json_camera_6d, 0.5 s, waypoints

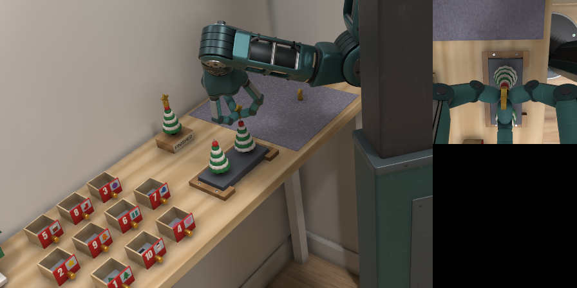R 47 -58 1200, 29 68 67, 32 59 -74, 8, tips 0 -15 137, 12 7 137, -6 4 135. Base. Camera 1592, -17 -81 -55
{"arm": {"position": [0.047, -0.058, 1.200], "rotation": [0.901, -0.431, 0.052, 0.324, 0.587, -0.742], "gripper": 0.008, "thumb": [0.000, -0.015, 0.137], "index": [0.012, 0.007, 0.137], "middle": [-0.006, 0.004, 0.135]}, "base": [0.000, 0.000, 0.000]}

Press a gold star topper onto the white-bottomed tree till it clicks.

{"arm": {"position": [0.048, -0.051, 1.204], "rotation": [0.901, -0.432, 0.051, 0.324, 0.587, -0.742], "gripper": 0.000, "thumb": [0.000, -0.011, 0.134], "index": [0.007, 0.004, 0.133], "middle": [-0.005, 0.003, 0.135]}, "base": [0.000, 0.000, 0.000]}
